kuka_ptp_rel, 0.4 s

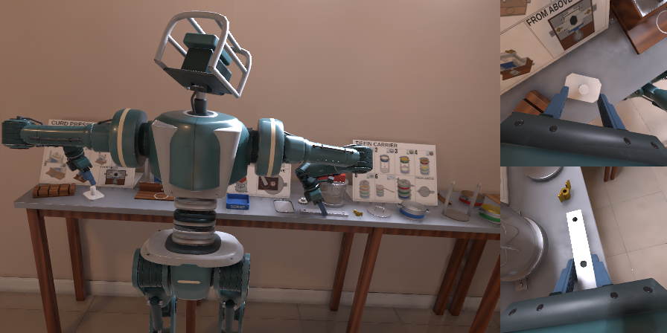R joints 58 79 -89 108 -133 82 132, 346 -511 16, -1 -52 -85, -100 2 0, 30. L joints 93 95 -111 97 -77 57 -49, 381 497 80, 25 -24 -94, -71 -71 -1, 55. Torso joints 402. Base. Camera -962 -107 690, 94 -5 -35, -2 -100 8

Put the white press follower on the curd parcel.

R: GRIP(20.7)
L: PTP_REL {A1 -2.67, A2 -2.93, A3 -1.97, A4 -1.75, A5 0.63, A6 -4.15, A7 -0.01}
